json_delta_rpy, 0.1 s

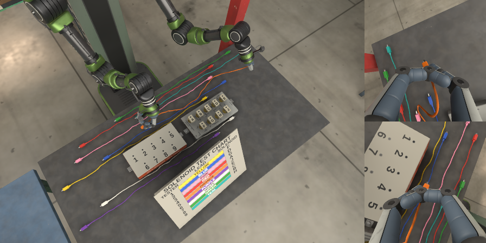R 610 -150 940, 6 -46 -89, -86 -47 19, 0, tips 0 -12 146, 12 -21 98, -12 8 143. L 644 489 951, 5 48 -88, 89 -42 -17, 0, tips 0 15 146, 12 22 98, -12 -5 142. Base. Camera 1035 -244 1979, -30 23 -93, 58 81 1

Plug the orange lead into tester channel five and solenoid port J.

{"right": {"position": {"x": 7.1, "y": 7.1, "z": 6.8}, "rotation": {"roll": 3.7, "pitch": 0.2, "yaw": 0.7}}, "left": {"position": {"x": 8.1, "y": -18.0, "z": 6.6}, "rotation": {"roll": -3.9, "pitch": -0.1, "yaw": -0.7}}}
